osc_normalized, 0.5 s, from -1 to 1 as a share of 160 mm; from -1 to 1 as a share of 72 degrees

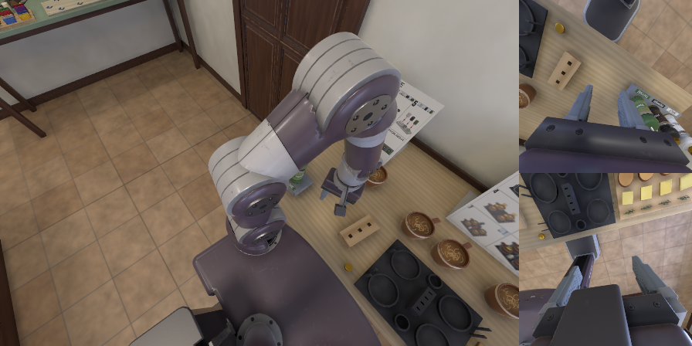R 239 -333 1173, 0 -1 -100, 0 -100 1, 94. L 313 147 1068, 1 1 -100, -39 92 0, 46. Base. Head 55 60. Camera -21 54 1692, 29 41 -87, 82 -57 0

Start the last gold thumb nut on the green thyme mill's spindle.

[0.000, -0.002, -0.001, 0.000, 0.000, 0.000, -1.00, -0.097, -0.691, -0.006, -0.003, 0.004, 0.277, 0.01, 0.000, 0.000, 0.000, 0.000, 0.000]
